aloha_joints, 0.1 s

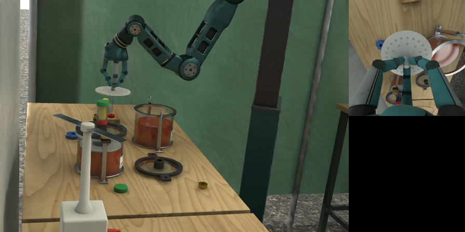R joints -32 20 112 -24 -98 -151, 464 185 219, 1 0 -100, -99 13 -1, 9, tips 0 -14 152, 11 6 152, -11 6 152. Torso joints 833. Base. Camera -141 1960 660, 19 -94 -28, -97 -22 9
[-0.555, 0.347, 1.963, -0.428, -1.709, -2.643, 0.06, 0.000, -0.014, 0.152, 0.011, 0.006, 0.152, -0.011, 0.006, 0.152, 0.833, 0.000, 0.000, 0.000]

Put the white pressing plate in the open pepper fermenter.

[-0.635, 0.210, 2.189, -0.451, -1.797, -2.663, 0.07, 0.000, 0.007, 0.140, -0.015, -0.008, 0.133, 0.015, -0.008, 0.133, 0.833, 0.000, 0.000, 0.000]
